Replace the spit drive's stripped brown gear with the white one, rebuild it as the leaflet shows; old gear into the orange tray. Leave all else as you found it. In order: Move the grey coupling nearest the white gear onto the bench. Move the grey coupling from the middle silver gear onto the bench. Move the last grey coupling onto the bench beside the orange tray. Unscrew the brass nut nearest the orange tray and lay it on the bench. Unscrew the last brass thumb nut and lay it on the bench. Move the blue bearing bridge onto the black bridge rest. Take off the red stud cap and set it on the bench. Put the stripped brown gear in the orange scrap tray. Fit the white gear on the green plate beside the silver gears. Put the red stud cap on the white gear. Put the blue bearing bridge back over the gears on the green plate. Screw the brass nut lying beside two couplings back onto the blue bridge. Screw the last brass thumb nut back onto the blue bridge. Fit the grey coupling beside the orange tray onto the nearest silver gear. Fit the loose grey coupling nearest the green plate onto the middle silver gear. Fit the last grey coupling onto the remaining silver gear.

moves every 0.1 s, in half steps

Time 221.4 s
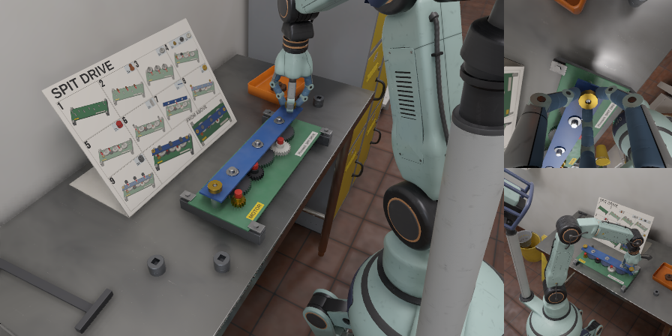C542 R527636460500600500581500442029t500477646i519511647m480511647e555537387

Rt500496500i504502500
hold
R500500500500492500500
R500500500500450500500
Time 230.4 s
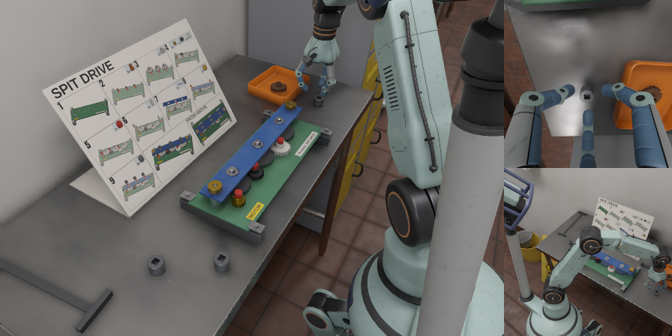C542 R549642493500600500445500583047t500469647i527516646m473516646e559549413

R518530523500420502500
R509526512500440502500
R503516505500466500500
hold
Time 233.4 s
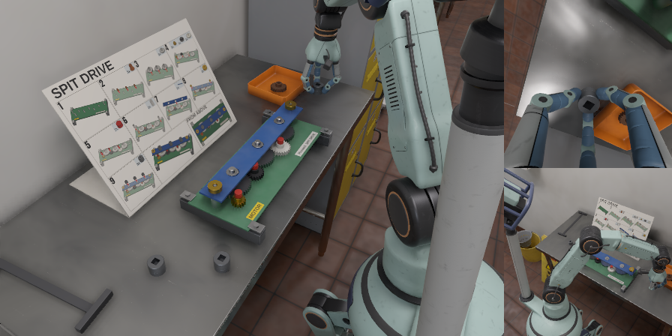C542 R548640490500600501414500550026t500480646i518512646m482510646e559547410

R445446420
R441458415
R440466411
R440472411
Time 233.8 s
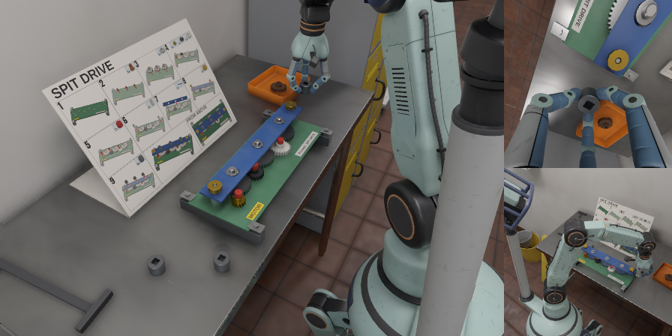C542 R536630472500600501414500550026t500480646i518512646m482510646e557539393

R440474409
R440478411
R444492417
R450508427
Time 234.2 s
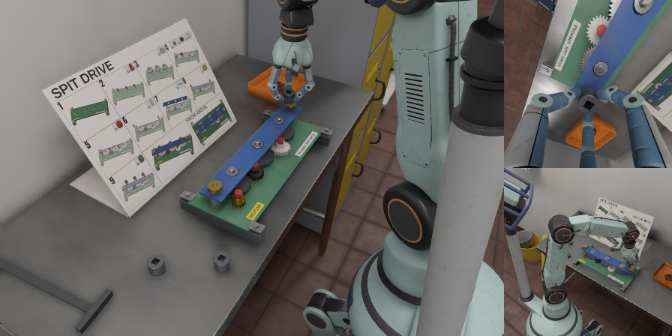C542 R524627453500600501414500550026t500480646i518512646m482510646e558534379

R466520452i482487489
R485524479
R497518495
hold
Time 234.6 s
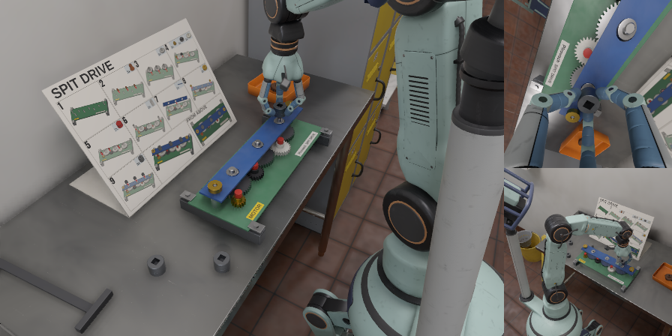C542 R519631446500600500414500550026t500480646i519511646m482510646e558533377

hold
hold
hold
R500502502
R502506501
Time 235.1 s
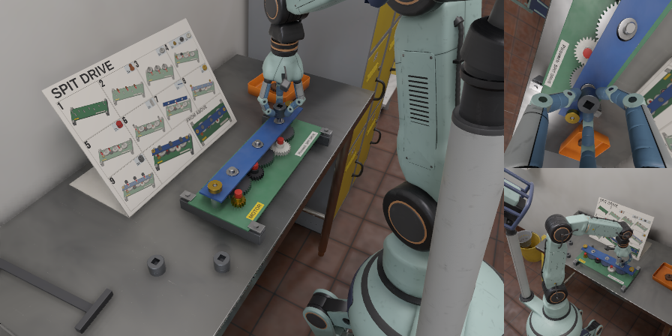C542 R519631446500600500414500550026t500480646i519511646m482510646e558534377

R502508500
R500508500
R500510500
R500510500
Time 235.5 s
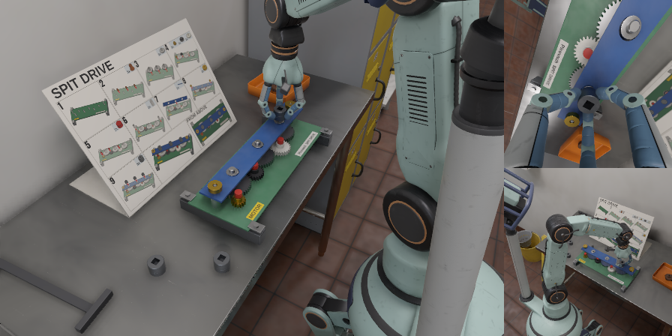C542 R519633446500600500414500550026t500480646i519511646m482510646e557534378

R500506500
R500504500
Ri481488489m517490490
hold
Rt500519491i478486487m521487488
R500506500t500524487i472483481m527484483
R500510500t500524486i471482479m527484481
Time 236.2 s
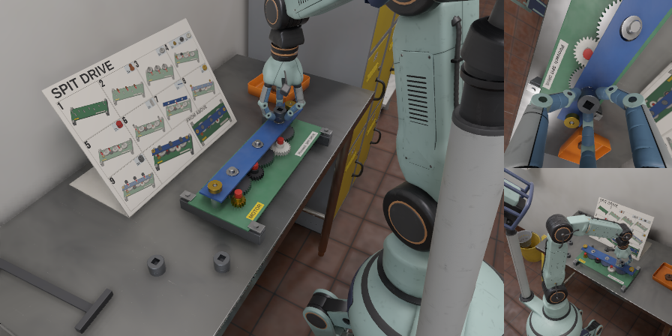C542 R519634446500600500414500550025t500480646i519511646m483510645e557534378

R500512500
R500514500
R500516500i472482480m527484482
R500518500
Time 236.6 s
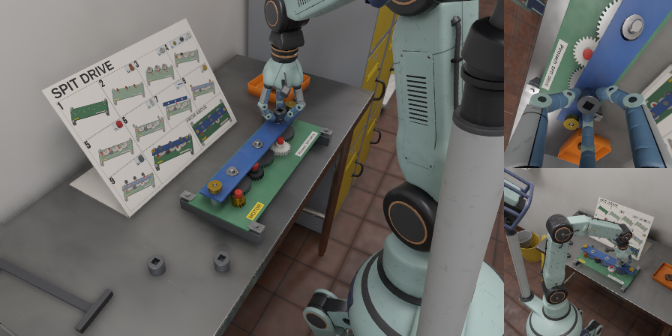C542 R519635446499600500414499550025t500480646i518511645m483510645e557534378

hold
hold
R500506500t500524487i471483481m528484481
R500502500t500519491i478487487m522488487
